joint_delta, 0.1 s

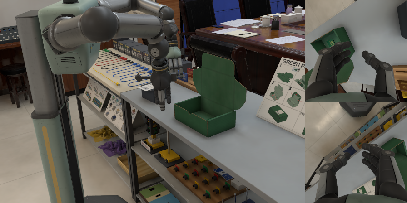R joints 116 57 -117 129 -67 10 71, 417 -215 212, 0 18 -98, 0 98 18, 28, tips 0 -24 145, 23 23 146, 0 22 147, -23 22 146. L joints 99 64 -108 119 -61 6 62, 469 229 173, 8 -34 -94, -10 93 -35, 28, tips 0 24 145, 23 -22 147, 0 -22 147, -23 -22 147. Torso joints 783. Base. Camera 484 -1455 738, -8 92 -38, 100 6 -7

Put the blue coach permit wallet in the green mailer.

R501500500500500500500499t500500500i500500499m500500500r500499499 L520521490478445510374499t500500500i500500500m500500500r500500500 B500500500
